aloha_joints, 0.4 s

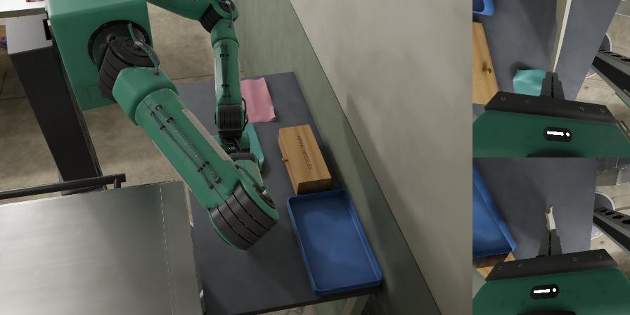R joints 63 72 -119 127 -137 56 -8, 305 -358 995, 0 0 -100, -98 18 0, 2. L joints 62 -7 -111 90 60 -76 6, 339 -173 994, 1 1 -100, -98 19 -1, 2. Torso joints 942. Base. Camera 25 -1081 2126, 23 62 -75, 94 -35 0
[1.074, -0.129, -1.935, 1.578, 1.039, -1.324, 0.113, 0.02, 1.095, 1.261, -2.072, 2.209, -2.392, 0.975, -0.133, 0.02, 0.942, 0.000, 0.000, 0.000]

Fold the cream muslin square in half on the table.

[1.054, -0.139, -1.943, 1.514, 1.035, -1.295, 0.073, 0.00, 1.076, 1.219, -2.065, 2.147, -2.385, 0.950, -0.135, 0.00, 0.942, 0.000, 0.000, 0.000]
